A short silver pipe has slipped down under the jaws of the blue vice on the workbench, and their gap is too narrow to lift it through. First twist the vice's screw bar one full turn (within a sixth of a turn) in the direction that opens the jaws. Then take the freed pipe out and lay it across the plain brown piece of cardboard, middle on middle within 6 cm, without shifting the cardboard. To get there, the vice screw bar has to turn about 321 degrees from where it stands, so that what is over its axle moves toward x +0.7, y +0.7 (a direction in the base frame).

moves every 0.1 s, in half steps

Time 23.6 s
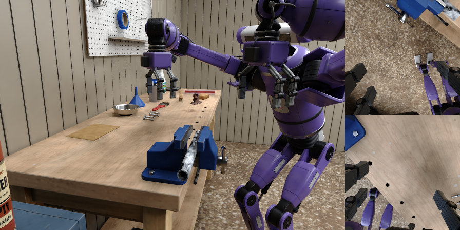C514 R486539488500600500449500586128e508490568 L561531420500600500449500586128e643485406

hold
L501502498499504502500
L499506497500512504500
L499514493500524509500
L497522488499538517500
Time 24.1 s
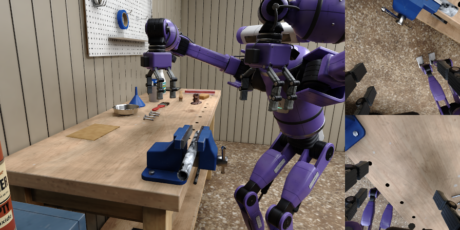C514 R486539488500600500449500586128e508490568 L561533419495600500462498592128e645486406

L496530479495552522500
L495532467488560526500
L494534455481562529500
L495534447474560528500
L498534442469556530500
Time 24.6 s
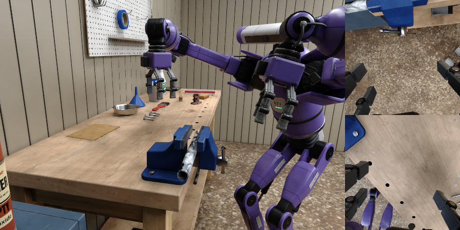C514 R486539488500600500449500586128e508490568 L560543408469595493517513598128e660494405

L497532439465554530500
L495532438459550532500
L491534441458548534500
L489536451459546537500
L484536462460544541500e563524522
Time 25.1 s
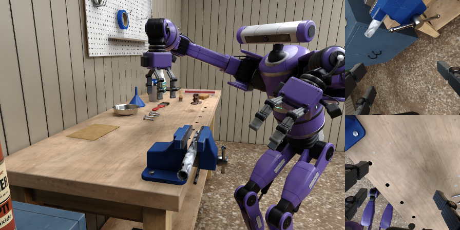C514 R486539488500600500449500586128e508490568 L558552393437575482547556568128e679500410

L480534480461544544500e553522519
L478532501464544545500e535516514
L477536522468544547500
L476534538471544550500
L481534553472544549500
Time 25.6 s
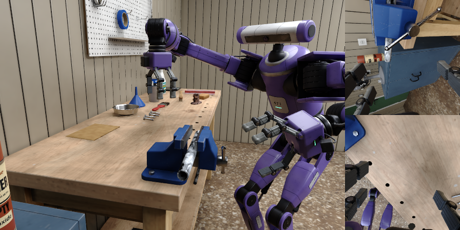C514 R486539488500600500449500586128e508490568 L551561397407536497534591523128e685503412

L485534563472544549500
L490530566472540547500
L494528561475534541500
L496522549482526531500e433514474
L499514532488516521500e459518484
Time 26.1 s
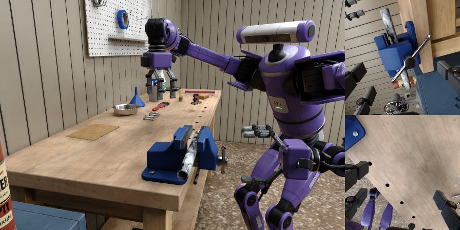C514 R486539488500600500449500586128e508490568 L549568412403503523501600493128e668505404

L501508518495508511500
L499502506498504504500
hold
hold
L497500501
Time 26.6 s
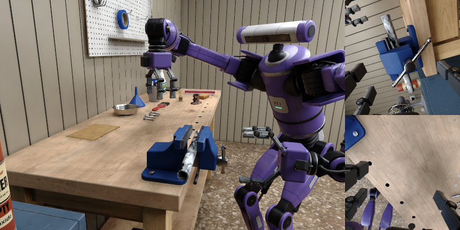C514 R486539488500600500449500586128e508490568 L549569414403500525498600492128e665506403

L489500504502500501500
L477498507504500500500
L465498509505500498500
L458498510
L458500510503500499500
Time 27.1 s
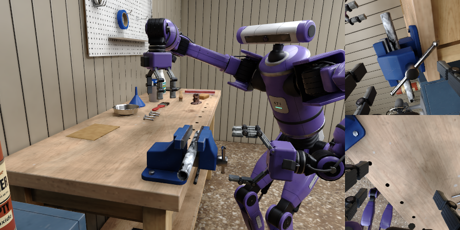C514 R486539488500600500449500586128e508490568 L540568416403500525498600495128e660508402

L463500510
L470498508
L480500506
L491498505508498497500
L500494504520498494500
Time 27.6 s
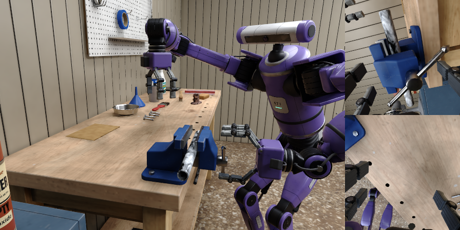C514 R486539488500600500449500586128e508490568 L535568417403500525500600500128e654509401

L504486506537500490500
L504478506553500484500
L502466505565502481500
L499458497570500481500e519480506
L497456483573500480500e513484506
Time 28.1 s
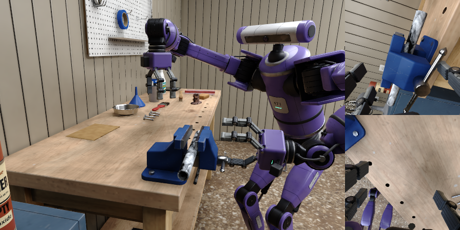C514 R486539488500600500449500586128e508490568 L535561417403500525514584553128e658506402

L492460470574500481500e514488504
L487468455575500479500e505492502
L485478445573498478500e491494500
L483492435571498479500
L481508430573498480500
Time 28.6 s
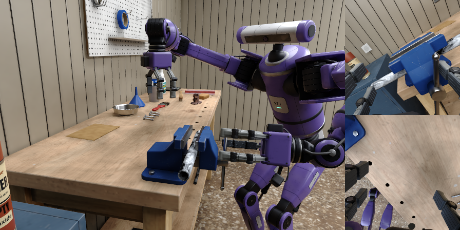C514 R486539488500600500449500586128e508490568 L531556403403500526525526593128e657504402

L481530430573498478500
L481548430572498477500e451524491
L483566440571498479500
L489580451569496478500
L494592469567496478500
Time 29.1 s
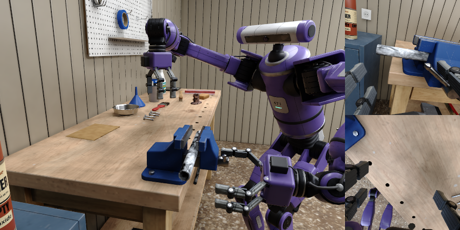C514 R486539488500600500449500586128e508490568 L528571389404499527524455586128e643511399

L499598487564496479500
L504598506562496480500
L509596524560498479500
L514590541557498480500
L517580554557498480500
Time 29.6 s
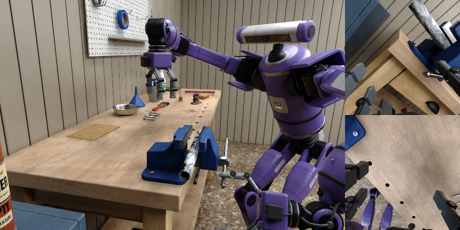C514 R486539488500600500449500586128e508490568 L530594394403499525512411544128e633524399

L522568569557500480500
L525554577557500482500
L526538580551500484500
L524524574544502485500
L518512557531502490500
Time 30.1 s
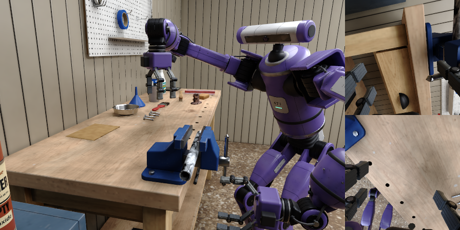C514 R486539488500600500449500586128e508490568 L535603413403500524499400494128e634529399

L511506538519502493500
L507502519508502497500
hold
hold
hold
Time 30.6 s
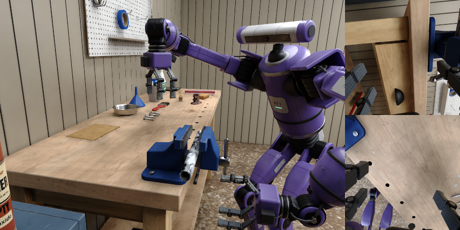C514 R486539488500600500449500586128e508490568 L536604416403500525497401488128e635529399

L509500495497500501500
L519500487496500500500
L533498475493500501500e516490498
L540492465492500503460e521484498
L526466452494500504460
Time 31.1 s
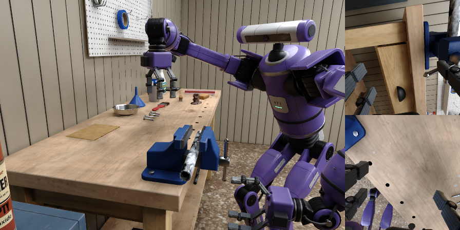C514 R486539488500600500449500586128e508489568 L543602410403500525498400493128e639527399

L505442445495500502460
L490424440495500502500e544460500
L484420442495500502500
L484418442
L483416444497500501500
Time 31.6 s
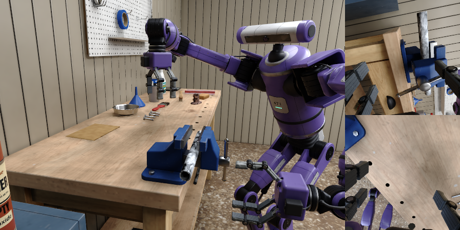C514 R486539488500600500449500586128e508490568 L541581394403500525499400497115e649517399

L482420443495500502460
L475422447495500502460
L456442467497500501474
L440464488e463494499
L443484505
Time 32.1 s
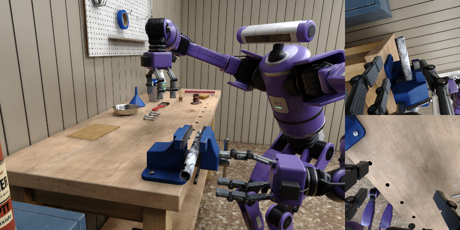C514 R486539488500600500449500586128e508490568 L530565385403500526500400500063e648511400

L461494509
L482500505
hold
hold
hold
L489500504500500500490
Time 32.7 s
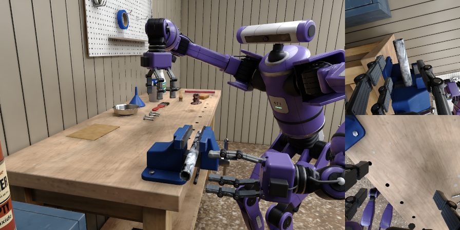C514 R486539488500600500449500586128e508490568 L526565386403500525500400500062e644512399

L475500506
L460500511
L452500514500498500500
L455500513
L462500511500500500492
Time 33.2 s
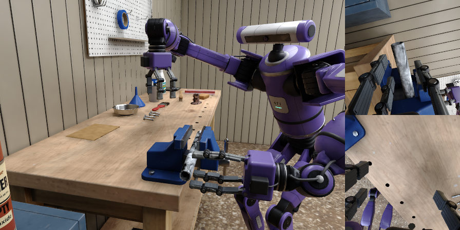C514 R486539488500600500449500586128e508490568 L516565388403500525500400500052e637514399

L473500507500500500500
L481500507
L490500502
hold
hold
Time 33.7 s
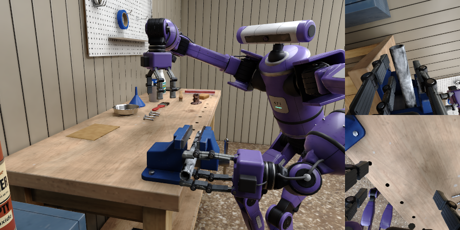C514 R486539488500600500449500586128e508490568 L511565390403500525500400500047e634515399

L500500500500500500460
L500500500500500500460
L500500500500500500460
L500500500500500500460
L500500500500500500473
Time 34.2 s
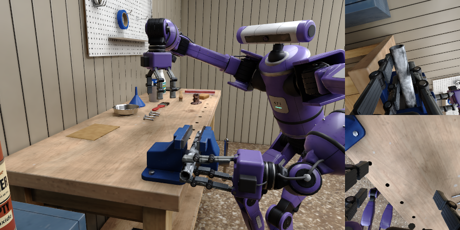C514 R486539488500600500449500586128e508490568 L511565390403500525500400500026e634515399

hold
hold
hold
R503494499500508500472 L500494500
R506486496500518500500 L497484501
R510474492500534500500 L497468501
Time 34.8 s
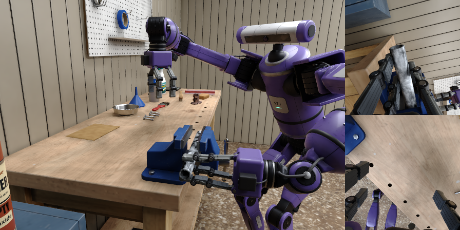C514 R487537487500600500458500591123e508489568 L511563390403500525500400502026e634514399

R516464490500548500500 L497452503e510476502
R520458489500558500500 L499444502e512468503
R520454489500562500500 L499440502504500500500
R519454487500564500500 L500430500
R520458485500566500500 L501424503504500500500
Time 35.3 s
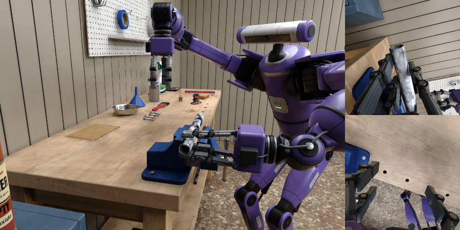C514 R492525484500600500515500599100e511483564 L510547390403500524500400501026e639507400

R520462485500566500500e516470483 L496422518
R519466482500564500464e517470481 L492432538
R518470480500564500500 L487454562
R515476476500564500500 L483478582
R515484472500564500500 L481494590
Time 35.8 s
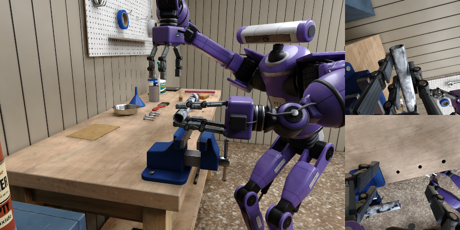C514 R496517478500600500570500571099e515476558 L506535405403500524500400501026e644502401

R516488470498564499500 L481498590e489502500
R516494470500564500500 L482500593e480502500
R515496467500564500500 L481498595e476502500
R514498465499566502500 L482500593
R514502465499564502500 L483496587
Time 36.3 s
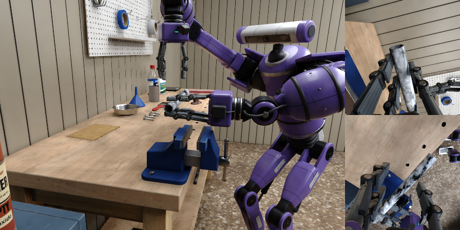C514 R501516469500600500599500516064e519472550 L501535429403500524500400501026e638503401

R513504466500560500500e517488472 L486500570
R511502470498554499500 L492498547
R508500477497540501500 L498496523504502500500
R506500487500524500500
R502498495500510500500 L500498500
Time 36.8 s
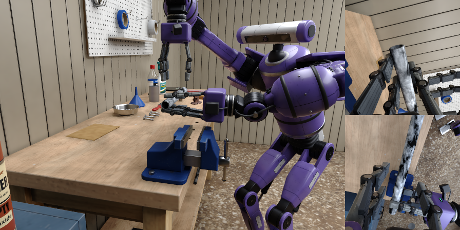C514 R503516463500600500598500478064e522470544 L499535438403500525500400500026e633503401

R501500498
hold
hold
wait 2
R500512500500500500490
R500526500
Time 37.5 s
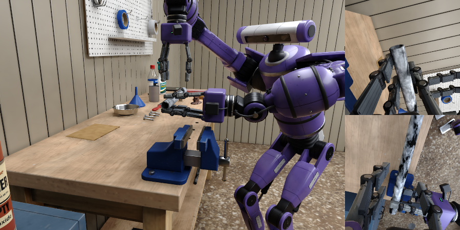C514 R503517463500600500598500478064e522471544 L499535438403500525500400500026e633503401

R500540500500502500500
R500550500
R500548500
R502540501497500501489
R502530501
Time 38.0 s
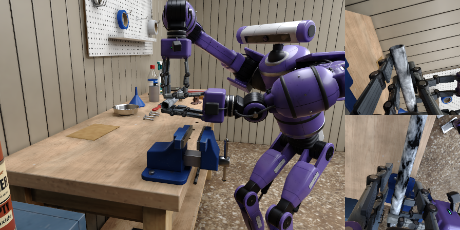C514 R503529463500600499597500477048e518475546 L499535438403500525500400500026e633503401

R499518502
R499508502
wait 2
R500500500500500500460
R500500500500500500460
R502500501500500500460
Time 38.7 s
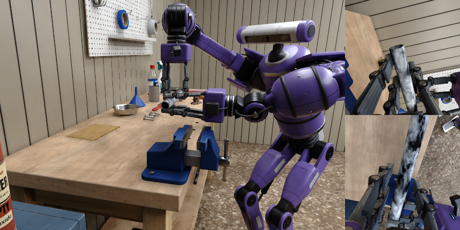C514 R503532463500600499597500477048e518476546 L499535438403500525500400500026e633503401

hold
R500500500500500500460
R500500500500500500466
hold
hold
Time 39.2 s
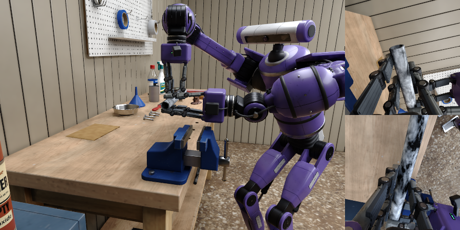C514 R503532463500600499597500477026e518476546 L499535438403500525500400500026e633503401

hold
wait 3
L502500501500500500532
hold
L501500503
hold
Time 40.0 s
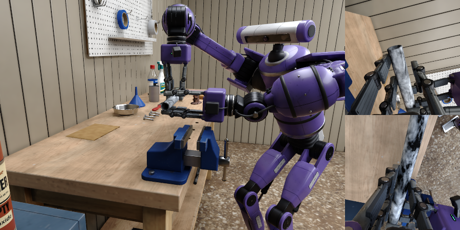C514 R503533463500600499597500477026e517476547 L499535438403500524500400501047e633503401

hold
hold
R497494503 L507500499500500500508
R485496509 L520500494
R466500522501496503500 L541500488
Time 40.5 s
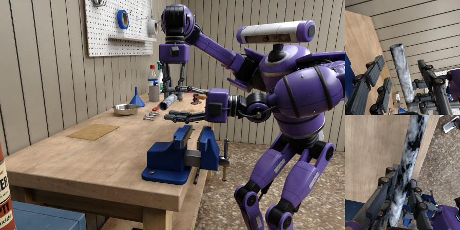C514 R500533464499600499598500478026e517477547 L502535437403500524500400500066e636503401

R445504534502492505500e494502524 L562498484
R429506545501492507500 L576494482500502500504
R418504551499492508500 L582492480
R415506552501490507500 L582486478
R414508554501490507500 L582480478
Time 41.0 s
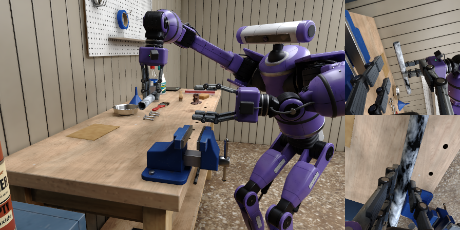C514 R479535476494600500599506487026e514480554 L523533432403500525500400500070e658502402

R415508552500492509500 L583478476
R415506552500492509500 L583476476
R415510552502490510500e493510516 L572480482
R415514552500490509500 L551486488
R415518552500492509500 L528492491
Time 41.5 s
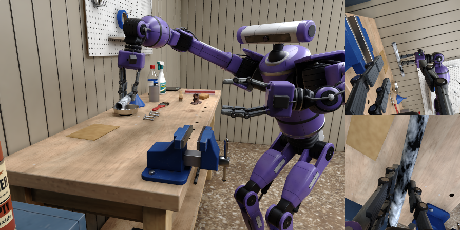C514 R455539490486599499599514497026e510484561 L542528427403500525500400500070e680500410

R416526550501492507500 L511496496
R420530547501492507500
R426536543501492507500
R433542542501494507500
R437550537499494506500
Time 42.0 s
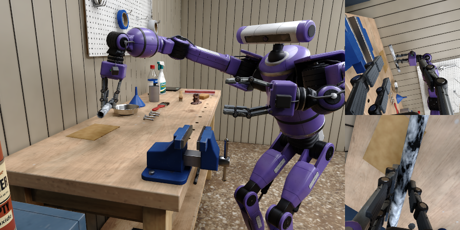C514 R434550503481598498598519504026e507493562 L542528427403500525500400500070e682500411

R440556536499494506500
R441560533501496507500
R447558531502496505500
R451554526500496504500
R460544521500498504500
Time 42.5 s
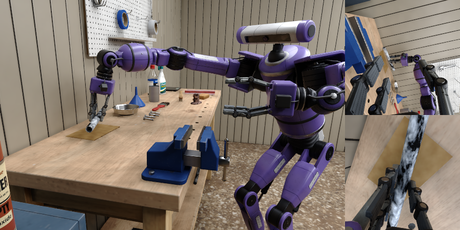C514 R418567512477597498597523509026e504505558 L542528427403500525500400500070e682500411

R475530513500498504500
R489512506
R497500501
hold
R501496498
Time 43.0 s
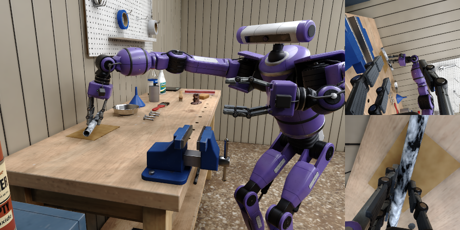C514 R416570513476597498597524509026e504509556 L542528427403500525500400500070e682500411

hold
hold
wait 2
R501494498
R501492498 L502498501
hold
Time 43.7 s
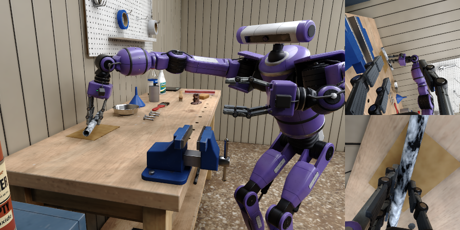C514 R416569513476597498597524509026e504509555 L542527427403500525500400500070e682500411

hold
hold
R502506501
R502518501
R502526501
R500526500
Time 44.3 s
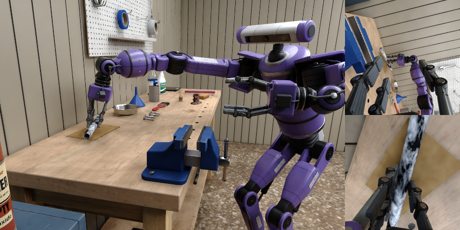C514 R416573513476597498597524509026e504511556 L542527427403500525500400500070e682500411

R500520500
R500510500
hold
R502498501
hold
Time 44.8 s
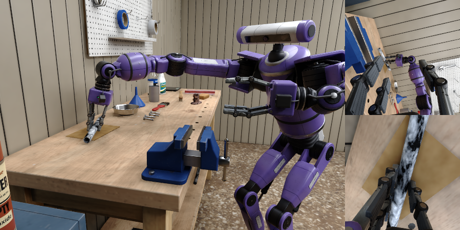C514 R416577513476597497597524509026e504512556 L542527427403500525500400500070e682500411

hold
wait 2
R502500501
hold
hold
R500500500501500498513
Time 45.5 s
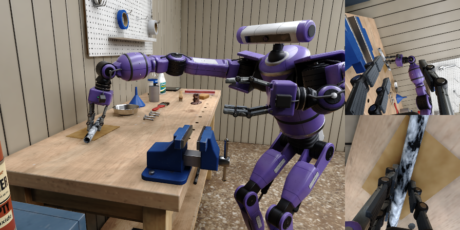C514 R416577513476597497597524509026e504512557 L542527427403500525500400500070e682500411

hold
hold
hold
hold
hold
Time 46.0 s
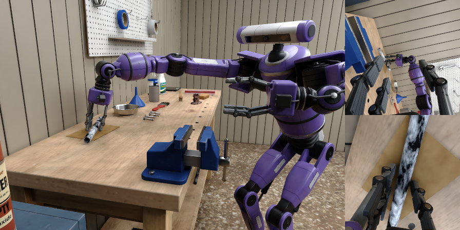C514 R416576513476597497597524509039e504513556 L542527427403500525500400500070e682500411

R502496501
R504488502
R506474501499500502540
R511458500499500502540
R514440502500500500540
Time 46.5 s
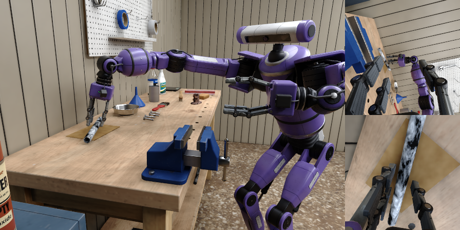C514 R418569513476597497596525509039e504509559 L542527427403500525500400500070e682500411

R516426503501500498540
R517418501501500498540e510452507
R517416501500500500537e511450509
R515428500
R511450500
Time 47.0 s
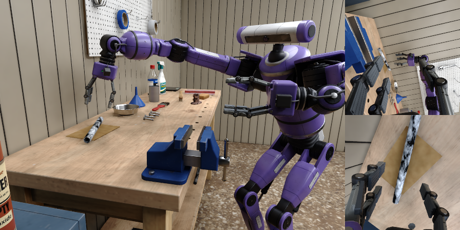C514 R422549513475597497596525509080e506496563 L543527427403500525500400500070e682500411

R506472501
hold
R500498500
hold
hold
hold
